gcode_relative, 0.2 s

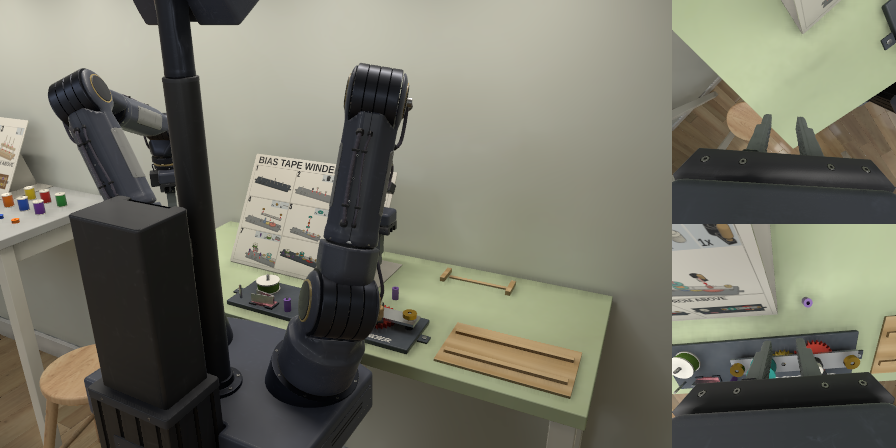R 397 -92 112, -1 0 -100, 0 -100 0, 32. L 354 449 151, 0 0 -100, -71 -71 0, 33. Base. Camera -662 -608 663, 81 46 -37, 48 -87 -2

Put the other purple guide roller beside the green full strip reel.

T1 G91 G1 X25.2 Y-25.8 Z-11.1
